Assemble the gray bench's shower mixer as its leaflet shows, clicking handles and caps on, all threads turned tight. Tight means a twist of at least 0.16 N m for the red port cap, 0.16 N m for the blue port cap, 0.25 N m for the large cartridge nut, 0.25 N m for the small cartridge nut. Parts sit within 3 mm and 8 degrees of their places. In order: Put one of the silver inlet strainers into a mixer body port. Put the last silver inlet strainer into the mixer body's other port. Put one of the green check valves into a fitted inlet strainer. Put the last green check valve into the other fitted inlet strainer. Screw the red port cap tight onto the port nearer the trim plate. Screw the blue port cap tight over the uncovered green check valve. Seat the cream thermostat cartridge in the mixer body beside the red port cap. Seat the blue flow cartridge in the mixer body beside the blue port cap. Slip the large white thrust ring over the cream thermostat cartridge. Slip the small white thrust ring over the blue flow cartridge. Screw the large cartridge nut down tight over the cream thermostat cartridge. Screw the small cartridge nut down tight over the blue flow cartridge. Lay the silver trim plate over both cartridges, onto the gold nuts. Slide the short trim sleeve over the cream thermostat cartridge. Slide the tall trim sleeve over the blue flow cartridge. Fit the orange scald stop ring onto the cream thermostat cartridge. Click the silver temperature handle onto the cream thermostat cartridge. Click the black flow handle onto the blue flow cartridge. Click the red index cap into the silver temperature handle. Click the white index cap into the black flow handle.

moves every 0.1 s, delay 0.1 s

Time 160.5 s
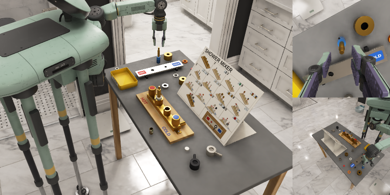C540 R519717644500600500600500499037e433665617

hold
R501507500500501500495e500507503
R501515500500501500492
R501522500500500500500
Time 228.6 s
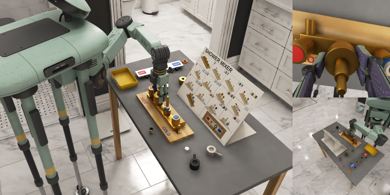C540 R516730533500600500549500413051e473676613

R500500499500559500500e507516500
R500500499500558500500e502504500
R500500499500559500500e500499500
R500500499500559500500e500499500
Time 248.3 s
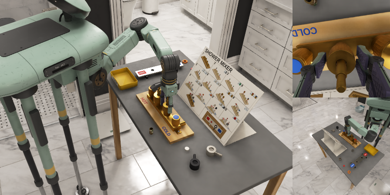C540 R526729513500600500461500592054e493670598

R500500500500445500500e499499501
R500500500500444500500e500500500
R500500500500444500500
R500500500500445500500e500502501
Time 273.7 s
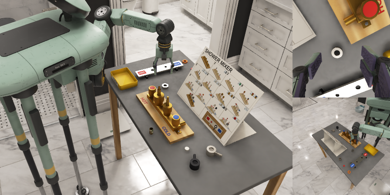C540 R523718574500600500400500491072e444665617

R498510537500455500500e482505503
R499510537500456500500e483503502
R498510537500456500503e486503501
R498510538501455500500e487511504
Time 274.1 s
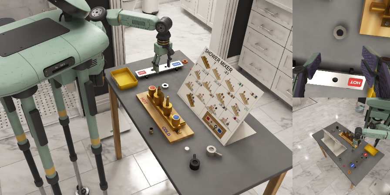C540 R522722589500600500425500434075e437666618

R498510537501456500500e488511504
R498511537500456500500
R498510536500456500504
R498510537500456500500
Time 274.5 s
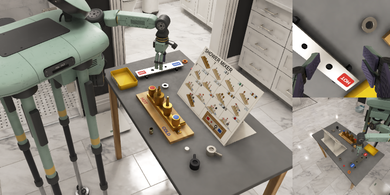C540 R521726602500600500471499404076e433669619

R498510536501457500500
R498511532501462500500
R499512525501470500500
R499515516500481500500
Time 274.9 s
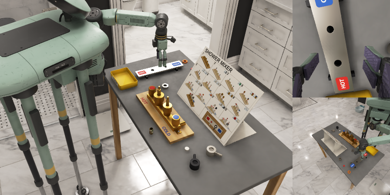C540 R521731617500600500532500405079e431668618

R500517508500491500500
R500512502
R500505500501499499500
hold
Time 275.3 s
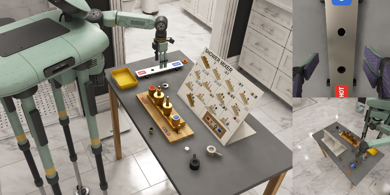C540 R521736619500600500540500408079e430669619

hold
R500505500
R500511500500501500493
R500518500
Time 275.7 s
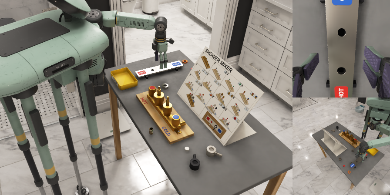C540 R521738619500600500540500408078e430670619

R500522500500500500490
R501521499
R500515499
R500507500
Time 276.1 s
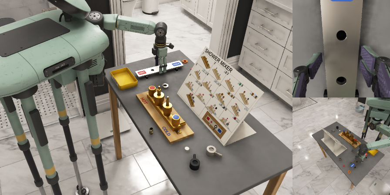C540 R521745619500600500540500408068e431673620

R500502501500500500500
hold
R500500500
R500500500500500500460
R500500500500500500460
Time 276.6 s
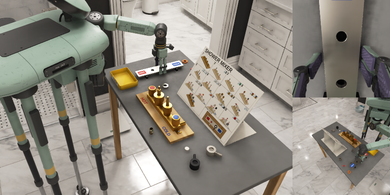C540 R521746619500600500540500408068e431674621

R500500500500500500460
R500500500500500500460
R500500500500500500460
R500500500500500500490
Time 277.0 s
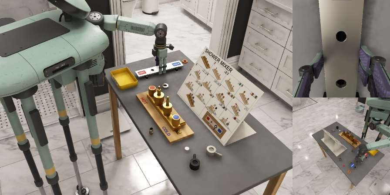C540 R521746619500600500540500408057e431674621

R500500500500500500490
R500500500500500500490
hold
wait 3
R500492500
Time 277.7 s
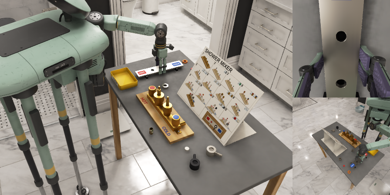C540 R521746619500600500540500408057e431674621

R499483498500501500500
R497469492500504500500
R494460483500508500500e493485495
R489461469500514500500e491496498
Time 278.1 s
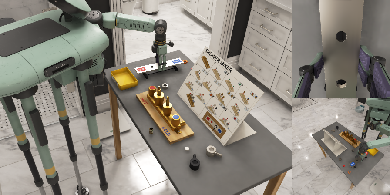C540 R520738617500600500536500407057e430671620

R486468457500520501500e491502500
R486475449500524501500
R489477445499525501500
R494478445499525501500
